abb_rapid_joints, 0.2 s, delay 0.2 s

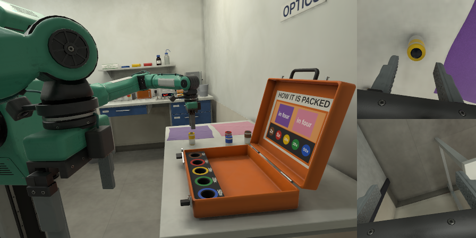R joints 116 70 -99 122 -74 98 -127, 451 -341 185, 0 0 -100, 0 100 0, 110. L joints 108 64 -107 104 98 -87 50, 558 379 102, 0 0 -100, -19 98 0, 52. Torso joints 511. Base. Camera 622 -571 360, -13 96 -23, 99 12 -7
T_ROB_R: MoveAbsJ [115.5,70.1,-98.6,122.3,-74.4,98.4,-127.3], vmax, fine, tool0;
T_ROB_R: g_MoveTo 110.0;
T_ROB_L: MoveAbsJ [108.2,63.5,-107.1,104.4,97.6,-87.1,50.3], vmax, fine, tool0;
T_ROB_L: g_MoveTo 51.6;
Set_torso [511.5];
Set_base [0.0,0.0,0.0];

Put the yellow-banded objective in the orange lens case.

T_ROB_L: MoveAbsJ [105.7,63.6,-109.9,105.5,95.2,-82.5,51.1], vmax, fine, tool0;
